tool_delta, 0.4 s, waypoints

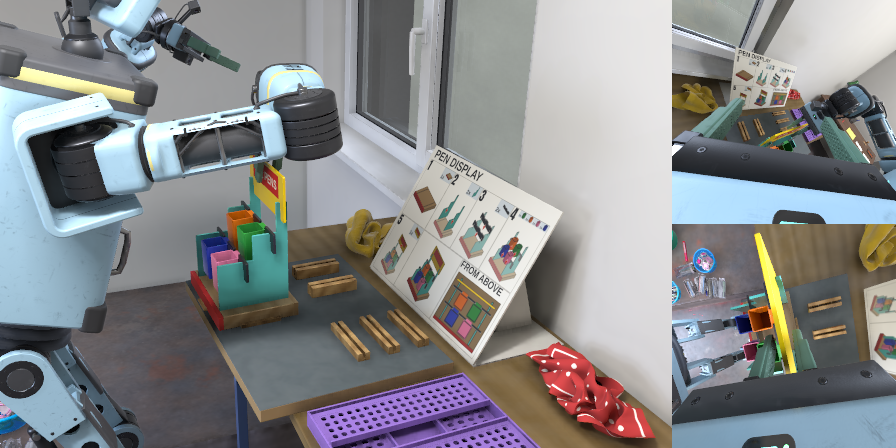R -140 499 1490, -14 94 32, 91 0 40, 25. L -246 298 1695, 87 31 -37, -23 -40 -89, 110. Base. Camera 804, 0 38 93, 100 -1 0

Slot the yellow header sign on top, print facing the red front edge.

R508502449500500500500 L500500500500500500500 B499500500
